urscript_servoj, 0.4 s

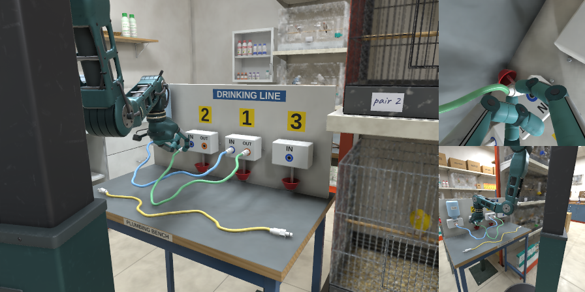R joints -2 6 102 -1 -105 22, 515 -25 977, 65 -24 -72, 68 -25 69, 22, tips 0 30 107, 12 7 151, -12 7 151. Torso joints 845. Base. Camera -443 -371 1236, 95 21 -24, 21 -98 -2
servoj([-0.0383, 0.1133, 1.7731, -0.0254, -1.8251, 0.3904])
rq_move(217)
set_thumb([0.000, 0.030, 0.107])
set_index([0.012, 0.007, 0.151])
set_middle([-0.012, 0.007, 0.151])
set_torso([0.845])
set_base([0.000, 0.000, 0.0000])

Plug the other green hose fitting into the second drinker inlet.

servoj([-0.0162, 0.1262, 1.7938, -0.0238, -1.8595, 0.3674])
rq_move(242)
set_index([-0.009, -0.006, 0.137])
set_middle([0.009, -0.006, 0.137])
set_base([0.000, 0.000, -0.0002])
